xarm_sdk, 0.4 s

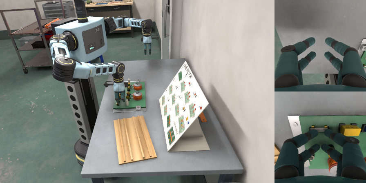R 370 -139 41, 0 0 -100, -46 89 0, 11, tips 19 -12 128, 19 16 130, -19 10 128, -19 -8 128. L 300 401 152, -1 0 -100, 46 -89 -1, 20, tips 19 18 131, 19 -18 131, -19 -18 131, -19 18 131. Base. Camera 966 -953 713, -43 74 -53, 88 47 -6
right.set_servo_cartesian([370.5, -138.6, 41.0, 179.9, -0.1, -152.6])
right.set_gripper_position(87)
right.move_thumb(18.7, -11.8, 128.1)
right.move_index(18.6, 15.8, 129.9)
right.move_middle(-18.6, 9.7, 127.8)
right.move_ring(-18.6, -8.3, 128.0)
left.set_servo_cartesian([299.9, 400.9, 152.4, -179.6, 0.3, 27.5])
left.set_gripper_position(152)
left.move_thumb(18.6, 18.1, 131.3)
left.move_index(18.6, -18.1, 131.2)
left.move_middle(-18.6, -17.9, 131.1)
left.move_ring(-18.6, 18.1, 131.1)
base.move(0.0, 0.0, 0.0)

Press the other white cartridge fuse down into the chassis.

right.set_servo_cartesian([370.0, -142.2, 41.0, 179.8, -0.3, -152.3])
right.set_gripper_position(4)
right.move_thumb(18.7, -12.4, 128.7)
right.move_index(18.6, 8.5, 127.5)
right.move_middle(-18.6, 10.0, 128.3)
right.move_ring(-18.6, -8.7, 128.4)
left.set_servo_cartesian([314.2, 389.4, 159.3, -179.7, 0.4, 23.5])
left.set_gripper_position(192)
left.move_thumb(18.6, 21.6, 131.3)
left.move_index(18.6, -21.6, 131.2)
left.move_middle(-18.6, -21.4, 131.1)
left.move_ring(-18.6, 21.6, 131.2)
base.move(0.1, -0.1, 0.0)
